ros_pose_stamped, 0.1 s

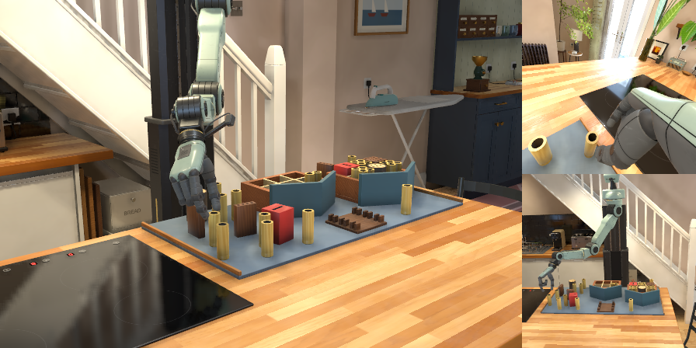R 655 -520 1061, 34 16 -93, 42 -91 0, 26, tips 19 25 149, 19 87 150, 8 53 89, -13 48 79. Base. Camera 1713 -1405 1494, -69 68 -25, 71 71 0
pose: {position: {x: 0.6551, y: -0.5204, z: 1.0606}, orientation: {x: -0.959, y: -0.210, z: -0.185, w: 0.041}}
gripper: {position: 0.0260}
thumb: {thumb_x: 0.0192, thumb_y: 0.0249, thumb_z: 0.1490}
index: {index_x: 0.0194, index_y: 0.0873, index_z: 0.1500}
middle: {middle_x: 0.0082, middle_y: 0.0527, middle_z: 0.0892}
ring: {ring_x: -0.0134, ring_y: 0.0485, ring_z: 0.0793}
base: {forward: 0.0000, left: 0.0000, turn_left: 0.000}

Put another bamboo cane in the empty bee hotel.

pose: {position: {x: 0.6564, y: -0.5199, z: 1.0584}, orientation: {x: -0.959, y: -0.209, z: -0.185, w: 0.041}}
gripper: {position: 0.0222}
thumb: {thumb_x: 0.0192, thumb_y: 0.0289, thumb_z: 0.1490}
index: {index_x: 0.0194, index_y: 0.0833, index_z: 0.1500}
middle: {middle_x: 0.0082, middle_y: 0.0527, middle_z: 0.0893}
ring: {ring_x: -0.0133, ring_y: 0.0482, ring_z: 0.0790}
base: {forward: 0.0001, left: 0.0000, turn_left: 0.000}
